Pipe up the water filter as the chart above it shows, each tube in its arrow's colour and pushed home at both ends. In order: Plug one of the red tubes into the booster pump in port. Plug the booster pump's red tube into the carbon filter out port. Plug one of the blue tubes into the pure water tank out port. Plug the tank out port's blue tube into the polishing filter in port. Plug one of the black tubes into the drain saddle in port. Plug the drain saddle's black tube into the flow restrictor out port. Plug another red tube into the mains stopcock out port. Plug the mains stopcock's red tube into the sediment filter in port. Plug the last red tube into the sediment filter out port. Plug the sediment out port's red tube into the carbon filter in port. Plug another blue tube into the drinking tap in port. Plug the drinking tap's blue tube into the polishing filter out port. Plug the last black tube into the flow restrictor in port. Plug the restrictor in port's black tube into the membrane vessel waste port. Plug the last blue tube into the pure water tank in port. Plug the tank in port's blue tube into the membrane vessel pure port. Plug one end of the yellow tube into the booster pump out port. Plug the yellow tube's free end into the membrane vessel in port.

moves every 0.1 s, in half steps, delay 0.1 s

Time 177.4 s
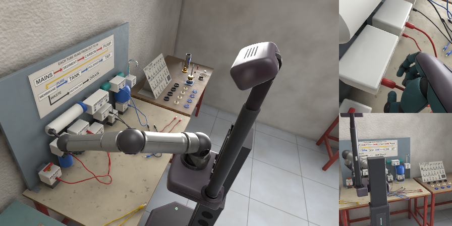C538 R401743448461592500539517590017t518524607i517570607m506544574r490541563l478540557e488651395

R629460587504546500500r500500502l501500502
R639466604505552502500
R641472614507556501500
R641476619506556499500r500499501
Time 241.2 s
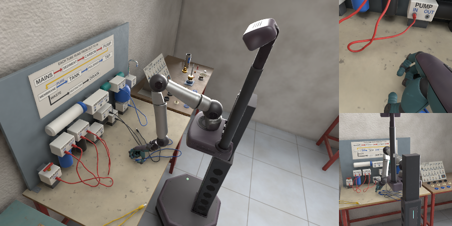C538 R485778472470587461421501562021t517522606i517572608m506543574r490540566l479539559e507653504

R525484517501572502500
R527486516501572502500
R526490514501572502500
R526494514501572502500
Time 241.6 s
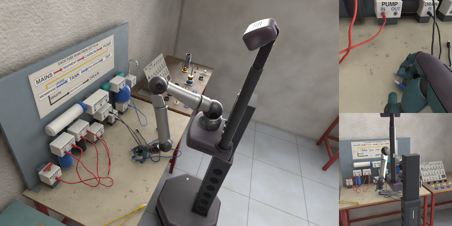C538 R488775475457587475449500586021t517522606i517572608m506543574r490540566l479539559e507655499

R525498513501570502500
R520500511500562500500
R514504507500548500500
R511504504500530500500
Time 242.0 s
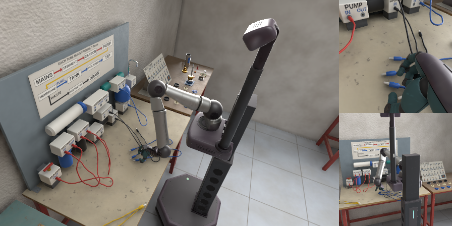C538 R491775478451587492483500598021t517522606i517572608m506543574r490540566l479539559e505658497

hold
hold
hold
hold
